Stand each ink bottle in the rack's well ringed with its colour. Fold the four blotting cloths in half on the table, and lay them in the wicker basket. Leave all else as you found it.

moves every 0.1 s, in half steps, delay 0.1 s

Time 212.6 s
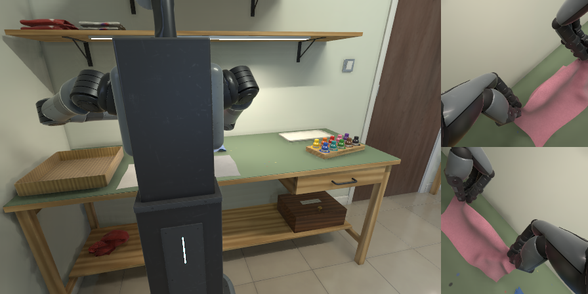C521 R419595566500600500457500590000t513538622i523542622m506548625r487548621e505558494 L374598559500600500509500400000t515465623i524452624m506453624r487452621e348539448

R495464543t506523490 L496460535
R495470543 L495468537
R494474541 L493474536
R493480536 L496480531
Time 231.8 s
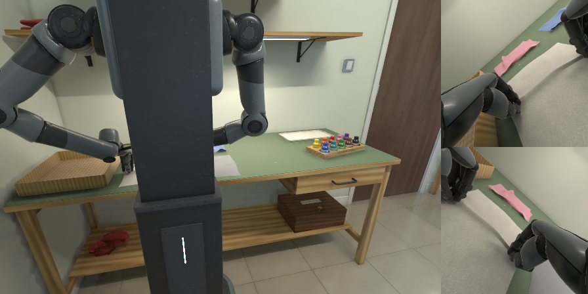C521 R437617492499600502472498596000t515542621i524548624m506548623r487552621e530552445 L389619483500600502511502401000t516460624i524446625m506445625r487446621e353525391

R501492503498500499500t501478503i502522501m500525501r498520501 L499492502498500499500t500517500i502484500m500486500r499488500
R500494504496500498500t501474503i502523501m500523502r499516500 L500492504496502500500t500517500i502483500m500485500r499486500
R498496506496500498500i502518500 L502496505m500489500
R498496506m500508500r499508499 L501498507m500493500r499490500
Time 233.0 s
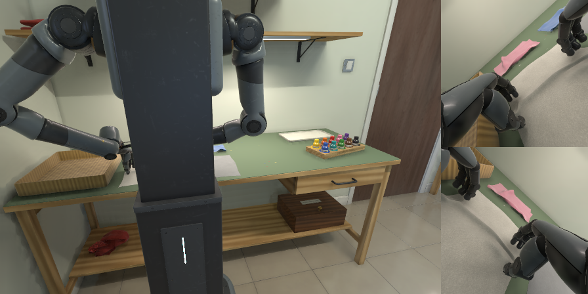C521 R437617493500600500472500596044t517516624i526577625m506577625r485577621e529552446 L389618484500600500510500401044t516483624i526423625m506423625r485423621e352525393

R500524500 L500520500
R500520500 L502518501
R500516500 L500516500
R501516498i500501500 L500512500
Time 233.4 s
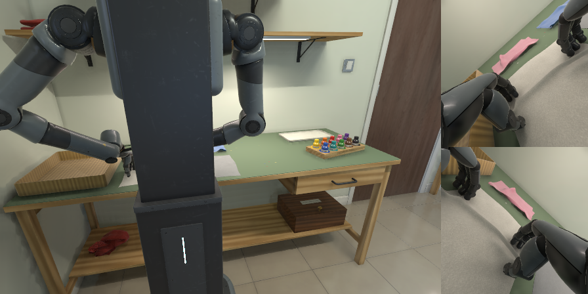C521 R437620493500600501472499596044t517516624i526576625m506577625r485577621e528552446 L389621485500600500510500401044t516484624i526423625m506423624r485423621e354527394

R501512498 L500510500t501500500
R500510500498500499500i500501499 L498508499
R500508500 Lt502500500
L500506500
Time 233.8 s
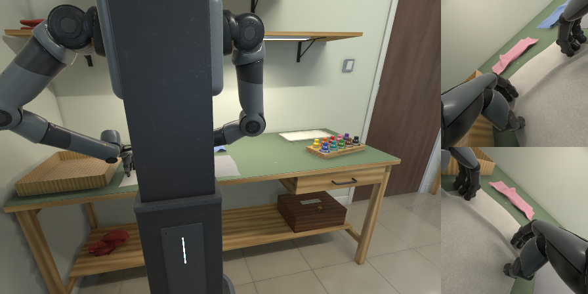C521 R436620493500600500472500596044t516516623i526577624m506577624r485577621e528552445 L389621485500600500510500401044t516484623i526424625m506424624r485423621e354527394

R503506499i500501500 Lm500499501
Lt502499500i500499500
Ri500500501 Lm500498501
hold
L499506497
Rt501501500i500499500m500499500r500499500 Lt501498500i500501500m500500501r500501500
Rt501505500i500495500m500495500r500495500 Lt500495500i500505500m500504500r500505500
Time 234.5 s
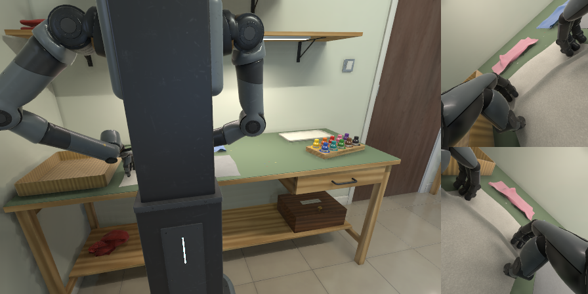C521 R436620493500600500472499596044t516516623i526577625m506577624r485577621e528552445 L389621484500600501510501401044t517484623i526423625m506423624r485423621e354527393

Lm500505500
R503508499t500505500i499495500m500495500r500495500 Li500505500m500505500r500505500
Rt500505500i499494500m500495500r500496500 Lt500495500i500505500m500505500r500505500
Ri499494500m500495500r500496500 Li500505500m500505500r500505500
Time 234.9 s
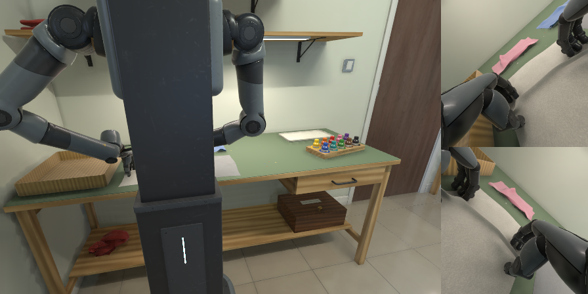C521 R436620493499600501472499596037t517519624i526574625m506571624r485571621e528552445 L390621484500600500510500401036t517481624i526429625m506428625r485429621e354527393

Rt500505500i499493499m500495500r500496500 Lt500495500i500505500m500505500r500505500
Rt500505500i499492499m500495500r500496500 Lt500494500i500505500m500505500r500505500
Rt500506500m500495500r500496500 Li500505500m500505500r500505500
Ri500496500m500495500r500496500 Lt500493500i499506500m500505500r500505500
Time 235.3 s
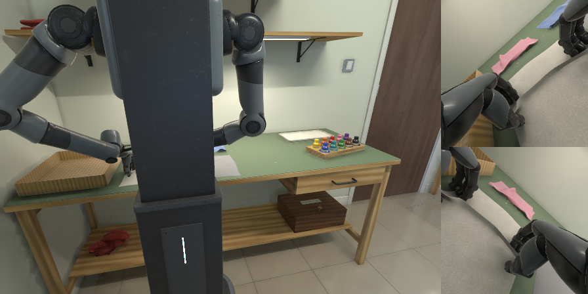C521 R437620492499600500472500596026t516523624i525566624m506564625r486566621e528552445 L390621484500600500510500401029t516480624i525435625m506433625r486436621e354527393

R501508503t500506500i500496500m500495500r500496500 L499506502t500492500i499506500m500505500r500505500
Rt500502499i500496500m500495500r500496500 Lt500492500i499506500m500505500r500505500
Ri500496500m500495500r500496500 L497506503t501490499i499506500m500505500r500505500
Ri500496500m500495500r500496500 Lt501494499i499506500m500505500r500505500
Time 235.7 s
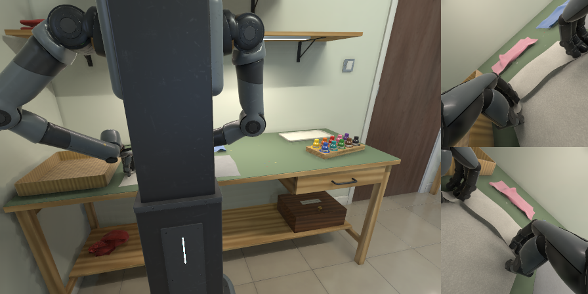C521 R436620492500600500472500596021t516523624i525562625m506558625r486561621e528552445 L390621484500600500510500401020t516478625i524442625m506440625r486442621e354527393

Rt501502500i500496500m500495500r500496500 Li499507500m500505500r500505500
Ri500495500m500495500r500496500 Li499507499m500505500r500505500
Ri500495500m500495500r500496500 Li499506499m500505500r500505500
Ri500495500m500495500r500495500 Lm500505500r500505500
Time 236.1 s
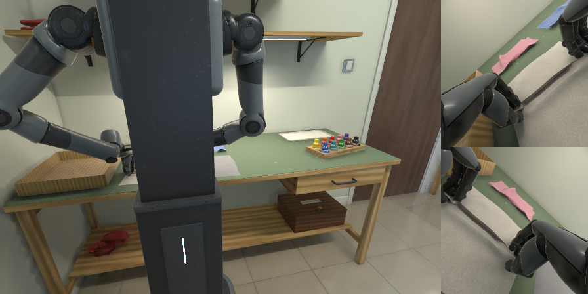C521 R436620493500600500472500596015t516523624i524557625m506553625r487556621e528552445 L390621485500600500510500401009t517473624i524450625m506446625r487448621e354527394

Ri499495500m500495500r500495500 Li500503499m500505500r500504500
Ri499494500m500496500r500495500 Lm500505500
Ri499494499r500495500 Lt500490498i500503499m500501499
Rt501510499m500498499 Lt502477494i499509496m500504497
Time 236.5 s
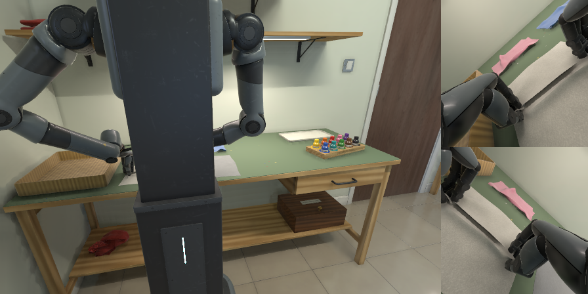C521 R436620493500600500472499596009t517524624i524551625m506548625r487550621e528552445 L390621485500600500510500401004t517472624i523454623m506451624r487452621e354527393

Rt502523494i499490495m500495497 Lt503468488i499515493m500507496
Rt503533488i499485492m500491495 Lt504468486i499517491m500508496
Rt504531487i499484492m500491495
Lt504468486
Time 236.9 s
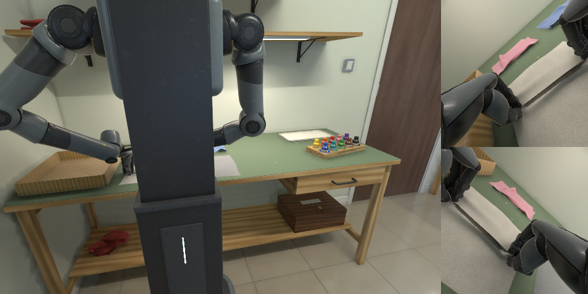C521 R436620492500600500472500596000t517532622i524548624m506546624r487548621e528552445 L390621484500600500510500401000t517468623i523453624m506452623r487452621e354527393

Ri499483492 Lm500508496
Rt504530488
R502504501t504531487i499483491
Ri499482491 Lt504468486
hold
hold
R504506502
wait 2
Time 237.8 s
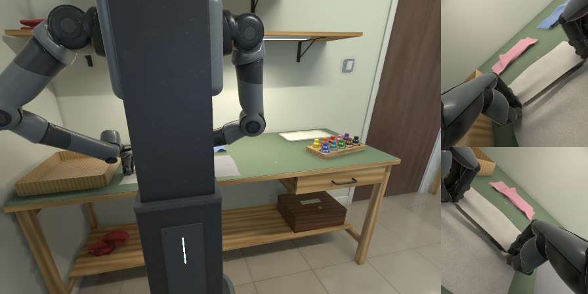C521 R436620493499600500472500596000t517532623i523547624m506547624r487548621e528552445 L390621484500600500510500401000t517467623i523453624m506452624r487452621e354527393

hold
L500502500
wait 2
R503500499 L500498500
R503494499 L500492500
R503484499 L501482498
R501472498t504531487 L502472496
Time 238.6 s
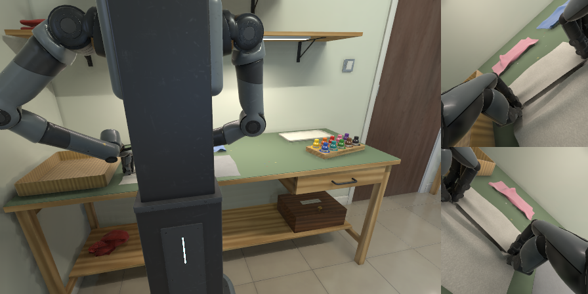C521 R437619493500600500472500596000t517532623i524548624m506547624r487548621e529552445 L390620484500600500510500401000t517467623i523453624m506452624r487452621e353526393

R500462494 L500462494
R500454494 L500454494
R501448492 L501448492
R501446492 L504446491
